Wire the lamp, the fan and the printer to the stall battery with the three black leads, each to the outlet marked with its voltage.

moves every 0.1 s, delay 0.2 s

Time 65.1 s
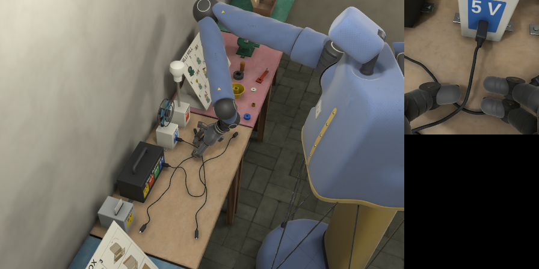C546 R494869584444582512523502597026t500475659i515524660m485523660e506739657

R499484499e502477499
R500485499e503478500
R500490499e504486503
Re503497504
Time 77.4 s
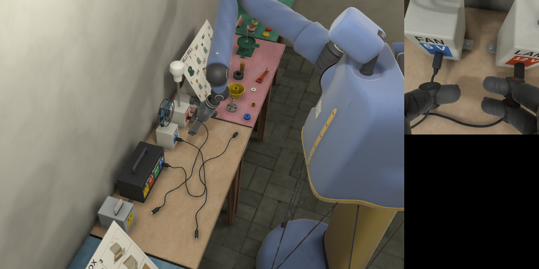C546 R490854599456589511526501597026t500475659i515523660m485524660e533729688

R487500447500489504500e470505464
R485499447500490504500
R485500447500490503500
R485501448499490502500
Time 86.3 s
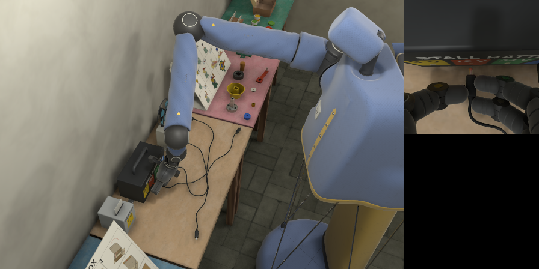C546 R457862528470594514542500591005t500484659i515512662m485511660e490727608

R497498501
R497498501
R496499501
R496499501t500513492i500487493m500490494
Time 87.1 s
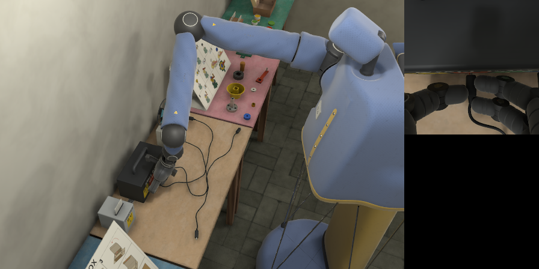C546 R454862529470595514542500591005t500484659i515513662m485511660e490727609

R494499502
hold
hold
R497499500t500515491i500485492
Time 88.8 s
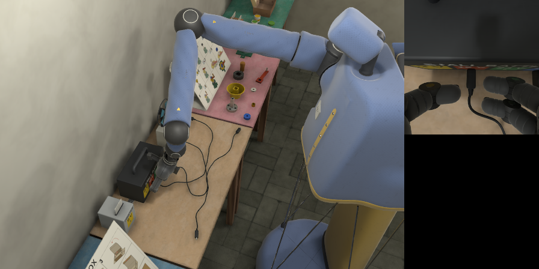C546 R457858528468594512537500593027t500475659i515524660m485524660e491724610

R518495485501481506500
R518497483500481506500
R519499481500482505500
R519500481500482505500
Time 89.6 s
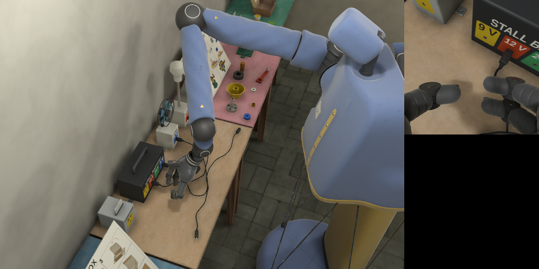C546 R471854515452587492484500599026t500475659i515524660m485524660e492720611

R517501480498481502500
R518501479499481501500
R518502479499481500500
R516502478500481499500
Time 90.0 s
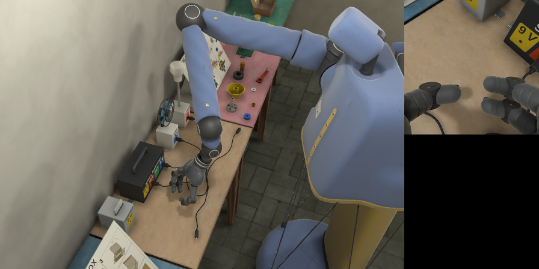C546 R478854507452585477457501590026t500475659i515524660m485524660e492723616

R516502479501480498500
R516502478502480498500
R516502479502481497500e500502501
R515503479503482497500
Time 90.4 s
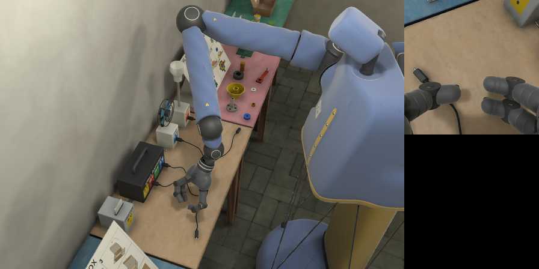C546 R486855497461585465433500575026t500475659i515524660m485524660e492727619

R513503480503482497500
R512504480504481497500
R510505481504481497500
R508506482505482498500
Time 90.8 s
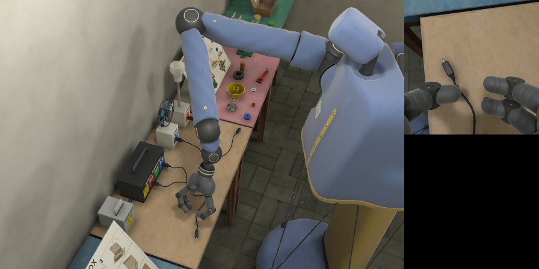C546 R492857489475588460416500554026t500475659i515524660m485524660e491727615

R505508485505482498500
R502510487506482498500
R500509491505485499500
R500507492505488500500
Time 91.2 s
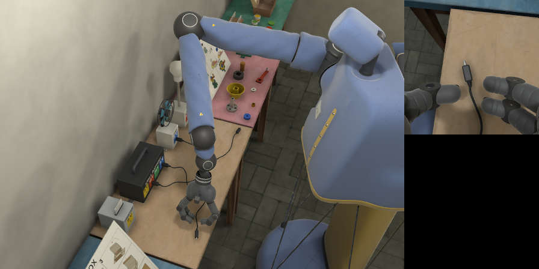C546 R496861481490592462403500525026t500475659i515524660m485524660e490727604

R500505495503492500500
R500503496502495500500
R500501498501497500500
R500500499501499500500
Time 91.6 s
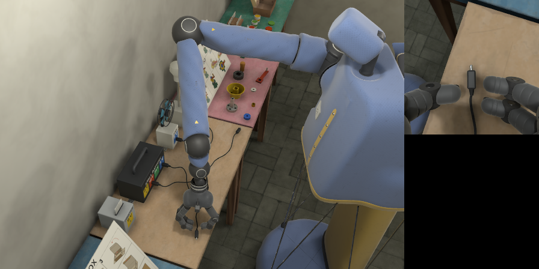C546 R495864478497594467400500509026t500475659i515524660m485524660e489726599

hold
R501499499
hold
R501501498
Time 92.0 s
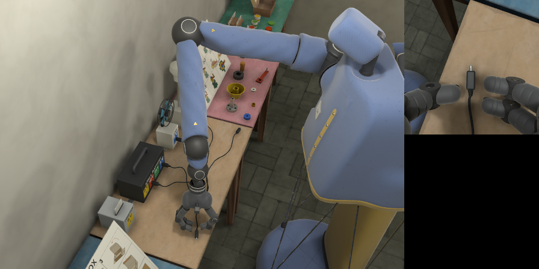C546 R495865478497595468400500507026t500475659i515524660m485524660e489726598

R501504497500501500500
R501508496
R501510496
R501509498e499505495
R501506499e499505499
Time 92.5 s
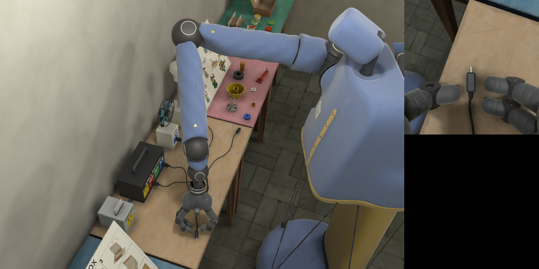C546 R495868477497595468400500508026t500475659i515524660m485524660e488729596

R501503499e499506502
R501502499e499505502
Re500501499
R501500499
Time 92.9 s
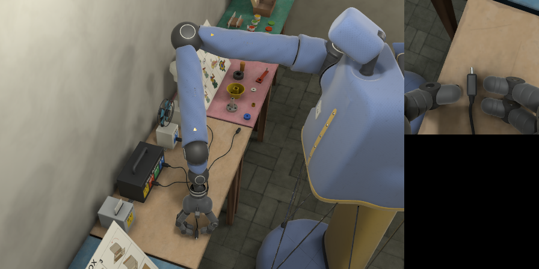C546 R495870477497595468400500508026t500475659i515524660m485524660e488730596

Rm500500501
Rt500504500i500495500m500497501
Rt500505500m500496501
Ri500495500m500496501
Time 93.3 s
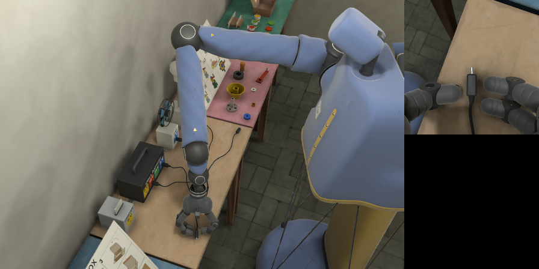C546 R495870477497595468400500508026t500475659i515524660m485523659e488730595

Rt500504500i500495500m500495501
Ri500495500m500495500
Rt500503500i500495500m500495500
Rt500503500i500495500m500495500
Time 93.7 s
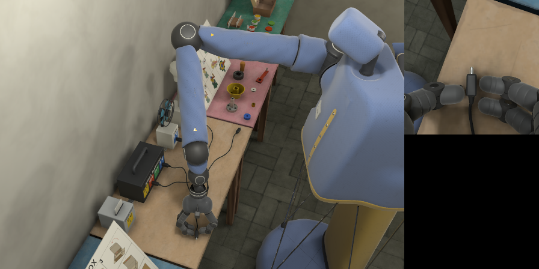C546 R495870477497595468400500508017t500480659i515518660m485519660e488730595

Rt500504500i500495500m500496501
Rt500499500i500499500m500496501
Rm500496500
Rt500503498i500497498m500499499
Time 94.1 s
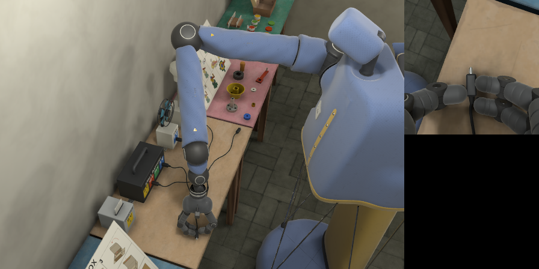C546 R495870477497595468400500508008t500483659i515513661m485513660e488730595

Ri500496498
Rt500505498
Rm500499500
hold
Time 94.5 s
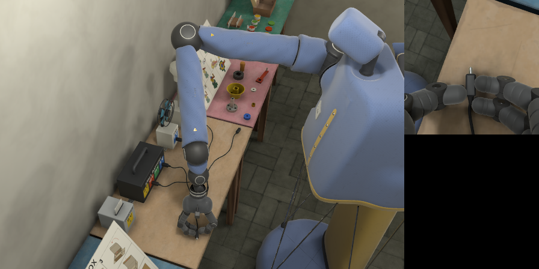C546 R495870477497595468400500508007t500483659i515513660m485512659e488730595

Rm500498499
Rt500504498i500495498
hold
Rt500505498m500497499
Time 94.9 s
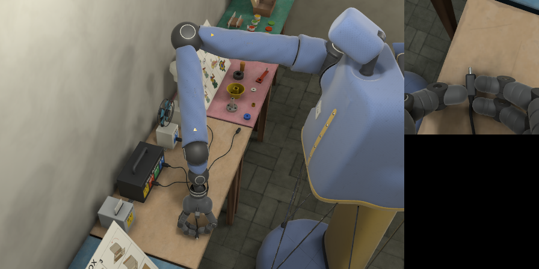C546 R495870477497595467400500508007t500484658i515513661m485512660e488730595

hold
Rt500506497i500494497m500496498
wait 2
Rt500507496i500492496m500495497
Rt500508496
R501499499
R501494500t500509496i500491496m500494498
R501489501500502500500t500509495m500494497
R501482502499507500500t500510495i500490495m500493497
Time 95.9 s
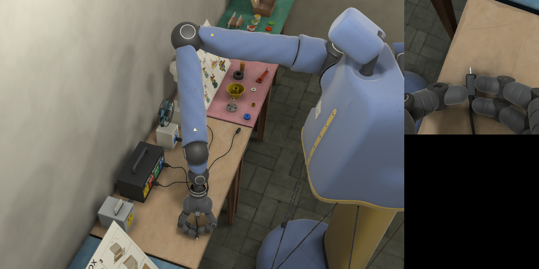C546 R495870477497595467400500508006t500484658i515513661m485511659e488730595

R501479503498513500500
R498480503496516501500
R494484503495518501500t500511494i500488494m500492496
R489487501495518501500
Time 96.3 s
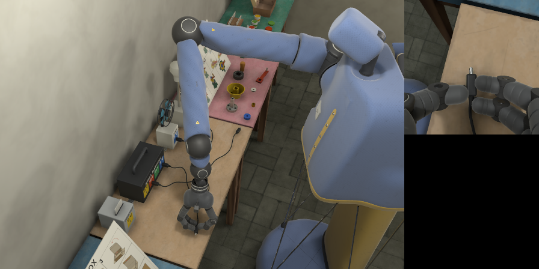C546 R495862478491593465403500525006t500485659i515513661m485511660e489726601

R486488500495518502500
R484489500494518503500t500513493i500487493m500490495
R483489499494518503500t500513492i500486492
R482490499494519503500t500511494i500488494m500492496
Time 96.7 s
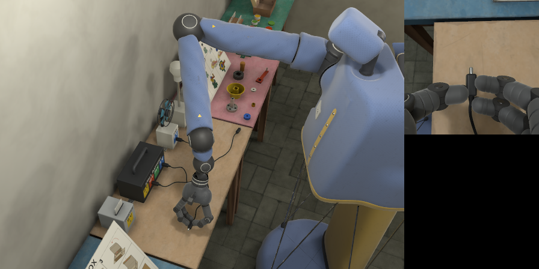C546 R489857479481591462412501547005t500485659i515513662m485511660e490727605

R482491498495519504500t500512493i500487493m500491495
R481493499496519504500e499498492
R481494498497519503500t500513492i500486492m500490494e498498484
R480496498499519502500t500514492i500485492m500489494
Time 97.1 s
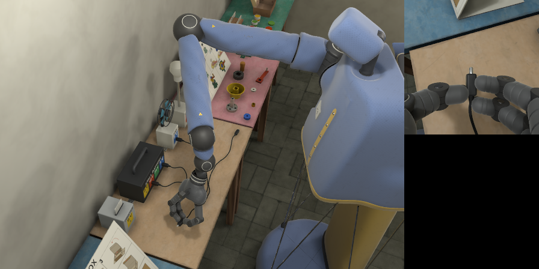C546 R481854479466586462428502569005t500485659i515513662m485511660e490728606

R480499497500519501500t500515491i500484491m500489493
R480501497500519501500
R479503497501520500500m500488493
R479504497502520498500
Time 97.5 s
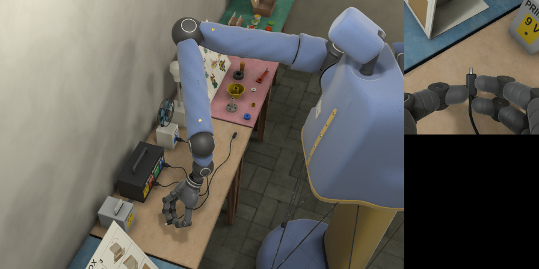C546 R470853479454585473453503588005t500485659i515513662m485511660e489727595

R479505496502519497500
R479507497502519497500
R480507498502519497500
R481507498502519497500
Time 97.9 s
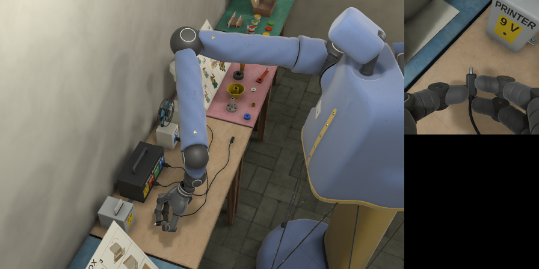C546 R460856478453587488480503598005t500485659i515513662m485511660e488730583

R481506499501519497500t500514492i500485492m500489494
R483505499501519497500t500515491
R484505500501519497500t500512493i500487493m500491495e503500471
R486505500500519497500t500513492e504494471
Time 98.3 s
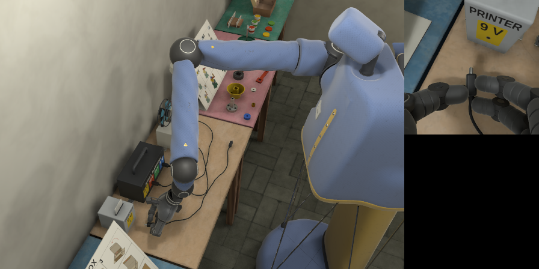C546 R453859479455589500505502600005t500485659i515513662m485511660e488733575

R487503500500518498500t500512493e503500477
R488502501500516498500t500513492i500486492m500490494e502506482
R491503501500513498500
R494501501500509499500t500511493i500487493m500491495e501505491
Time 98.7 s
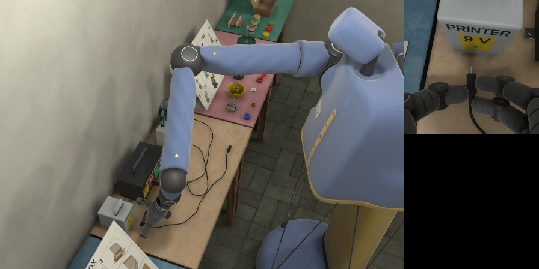C546 R447861479461591512532501595005t500485659i515513662m485511661e489732565

R496500500500506500500e502498491
R499499500500503500500
hold
R501498500
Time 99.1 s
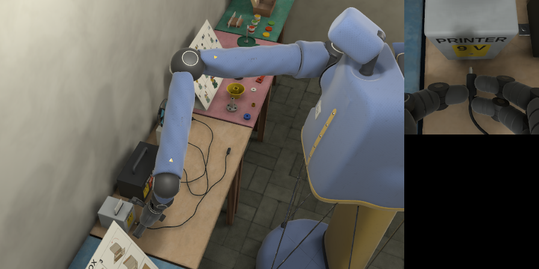C546 R444862480464592516543501590005t500485659i515513662m485511661e490733560

hold
hold
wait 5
R499498500499499499500
R497498501499499497500
